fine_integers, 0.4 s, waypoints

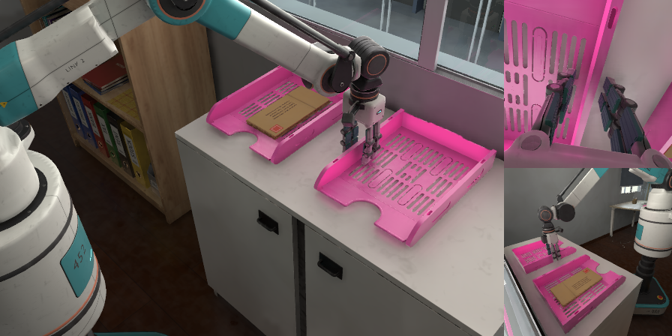R 744 335 38, 0 0 -100, -71 71 0, 45. Camera 565 -680 894, -7 74 -66, 100 2 -8
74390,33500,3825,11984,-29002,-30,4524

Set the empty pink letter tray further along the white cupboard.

74423,33498,3816,11988,-29007,-40,0
